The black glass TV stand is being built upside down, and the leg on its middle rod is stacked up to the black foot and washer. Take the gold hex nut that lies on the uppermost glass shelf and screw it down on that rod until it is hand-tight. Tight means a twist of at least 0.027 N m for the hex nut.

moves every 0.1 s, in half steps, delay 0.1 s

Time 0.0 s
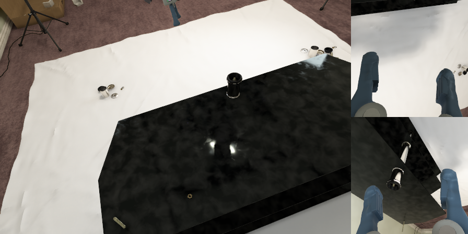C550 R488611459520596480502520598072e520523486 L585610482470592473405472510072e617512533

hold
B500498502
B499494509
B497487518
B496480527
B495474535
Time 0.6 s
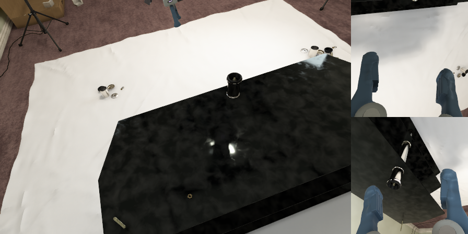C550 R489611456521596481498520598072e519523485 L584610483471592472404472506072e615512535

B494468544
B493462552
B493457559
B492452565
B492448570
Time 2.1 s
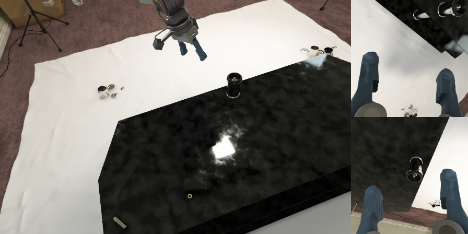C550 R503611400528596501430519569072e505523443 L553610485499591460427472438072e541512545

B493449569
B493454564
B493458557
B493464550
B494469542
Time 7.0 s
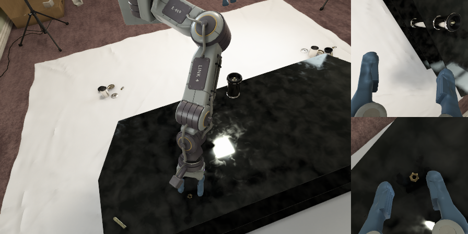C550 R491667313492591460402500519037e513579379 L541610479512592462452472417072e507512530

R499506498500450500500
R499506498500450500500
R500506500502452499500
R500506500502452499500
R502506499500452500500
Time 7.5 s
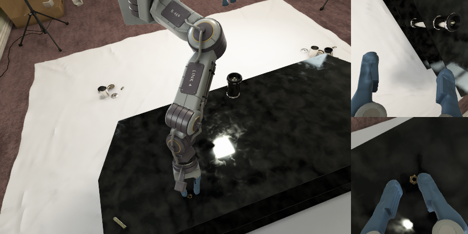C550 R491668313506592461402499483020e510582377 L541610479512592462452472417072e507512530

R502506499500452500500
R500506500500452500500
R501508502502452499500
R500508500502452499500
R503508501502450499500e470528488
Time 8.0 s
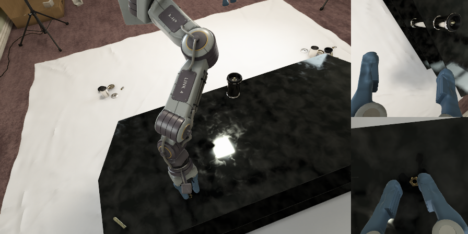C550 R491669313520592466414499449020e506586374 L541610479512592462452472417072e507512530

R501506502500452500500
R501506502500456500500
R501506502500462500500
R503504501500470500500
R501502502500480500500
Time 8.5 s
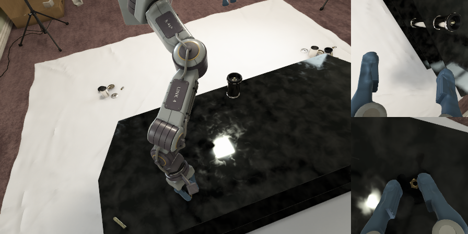C550 R492671313529592474435499424020e499591372 L541610479512592462452472417072e507512530

R501502502502488499500
R500500500
hold
hold
hold
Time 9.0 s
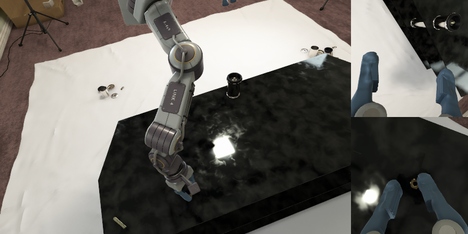C550 R492671314531592477441500419020e496592370 L541610479512592462452472417072e507512530

hold
R499506498500502500500
R499510496
R498518494500504500500
R496522495498504501500
R497520497
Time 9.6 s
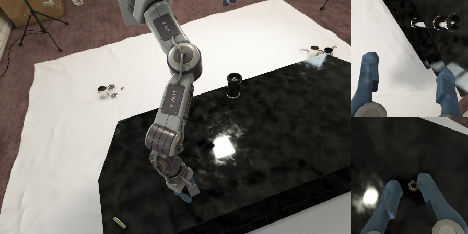C550 R492673313531592477440500420020e495593370 L541610479512592462452472417072e507512530

R497514497
R499508498500502500500
hold
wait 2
R500502500500500500490
hold
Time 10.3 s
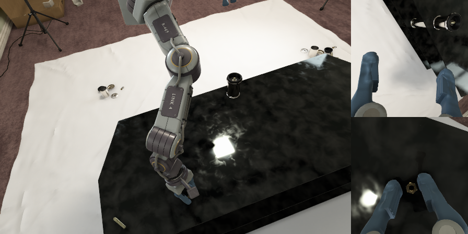C550 R491675313531592476438500421021e494594370 L541610479512592462452472417072e507512530

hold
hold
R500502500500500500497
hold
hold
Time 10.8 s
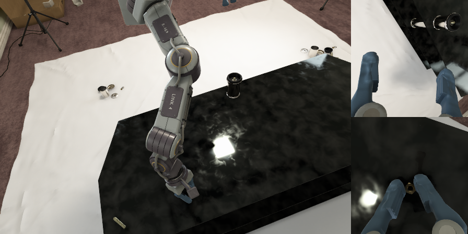C550 R491675313531592476438500421012e494594370 L541610479512592462452472417072e507512530

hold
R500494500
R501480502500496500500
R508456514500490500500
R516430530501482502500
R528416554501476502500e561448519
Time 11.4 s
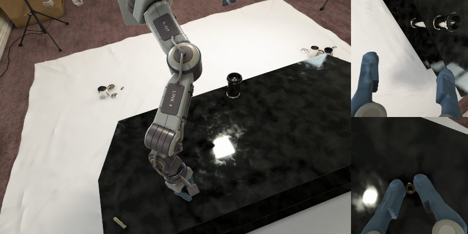C550 R491671314531592477441500419012e495593370 L541610479512592462452472417072e507512530

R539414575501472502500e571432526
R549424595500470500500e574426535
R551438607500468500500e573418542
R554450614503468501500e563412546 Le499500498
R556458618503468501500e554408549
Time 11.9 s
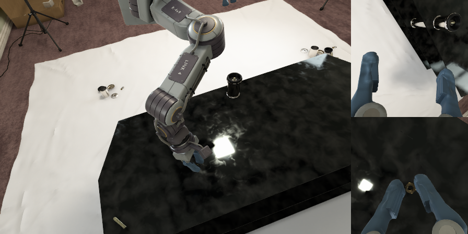C550 R500655331534592482458498409013e510580376 L541610479512592462452472417072e507512530

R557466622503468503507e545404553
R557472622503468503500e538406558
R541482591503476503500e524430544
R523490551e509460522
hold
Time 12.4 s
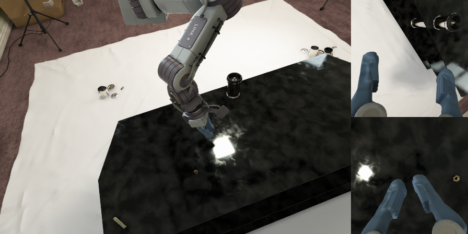C550 R510648354535593490478498403009e520561387 L541610480512592462452472417072e507512529

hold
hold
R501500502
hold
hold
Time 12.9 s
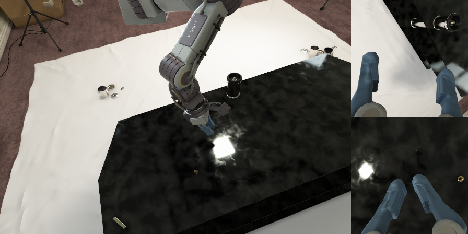C550 R511648355535593491479499402009e520559388 L541610480512592462452472417072e507512529

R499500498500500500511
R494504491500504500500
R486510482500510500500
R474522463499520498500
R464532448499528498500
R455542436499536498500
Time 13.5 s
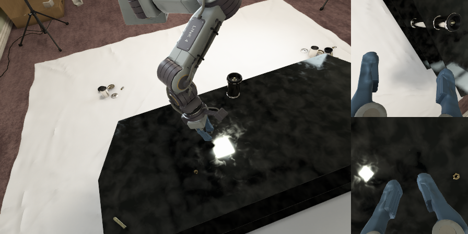C550 R508651351535593489472499404020e518560386 L541610480512591462452472417072e507512529

R452550433499538498500
R453556435499540498500
R457560440499540498500
R465562449499538498500
R472560462497534499500
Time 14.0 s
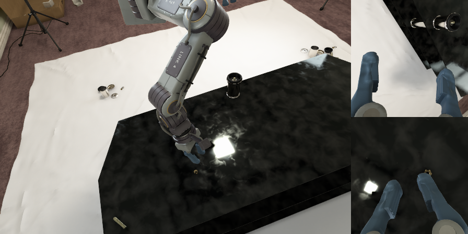C550 R499662337532593480447500415020e510568376 L541610479512591462452472417072e507512530

R482550477497526499500
R491536488497518499500
hold
R500508500
hold
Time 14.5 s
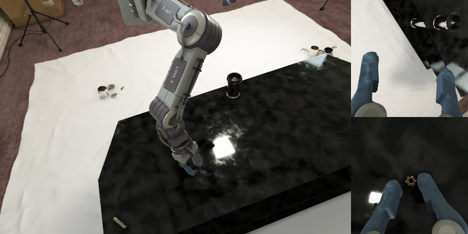C550 R496670333530592474434500425020e505574372 L541610480512592462452472417072e507512529

hold
hold
hold
hold
R498500501
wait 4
R500502500502494499500
R502504499502488499500
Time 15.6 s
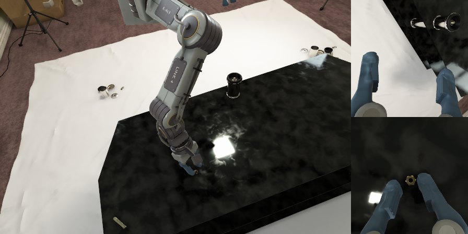C550 R496671334529592474434500425020e506574372 L541610479512592462452472417072e507512529

R503508497500478500500
R503512497500468500500
R504514499500462500500
R504514499500458500500
R504514499500460500500
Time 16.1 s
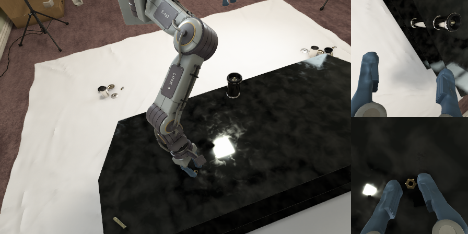C550 R496673333534592481451500413020e503577371 L541610479512592462452472417072e507512529

R502514499502464499500
R503510501502472499500
R500506500500482500500
R500504500500490500500
hold
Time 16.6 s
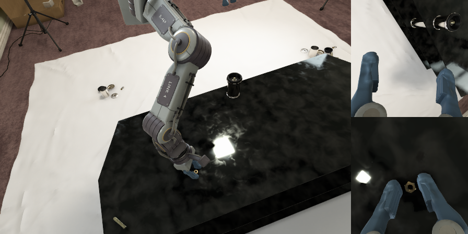C550 R497675333537592489471500404020e499582369 L541610479512591462452472417072e507512529

hold
hold
R503502501500500500489
hold
hold
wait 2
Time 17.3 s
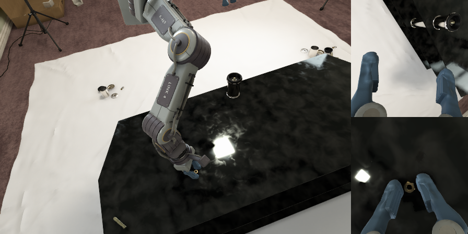C550 R497675333537592489472500404014e499582369 L541610479512591462452472417072e507512529

hold
hold
R500500500500500500497
hold
hold
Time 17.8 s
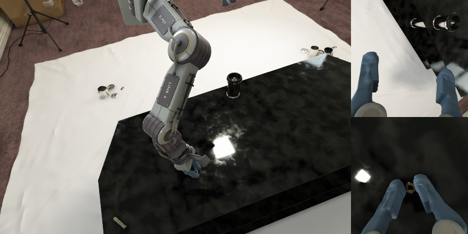C550 R497675333537592489472500404012e499582369 L541610479512592462452472417072e507512529

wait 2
R501484502500498500500
R502466506500496500500
R510436520500490500500
R519416538500484500500
R533406562501480502500e554416532 Le500500500
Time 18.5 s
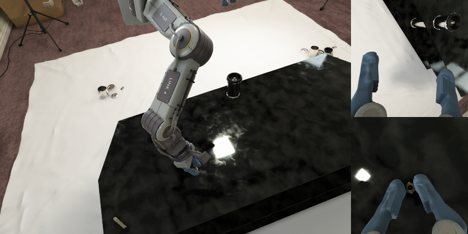C550 R497670334537592490474500403012e501579370 L541610479512592462452472417072e507512529

R543412582501478502500e556404544
R553424600501478502500e551398553
R554438610501478502500e554414565
R559450616501476502500
R561460620501476502500
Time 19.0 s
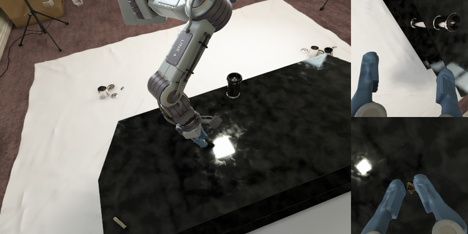C550 R506653351537593495489499401012e513561379 L541610479512592462452472417072e507512529

R562468624501476502500
R562474624503478503500
R560478625503478503500
R561482626503478503500
R561486626501476502500e532480636
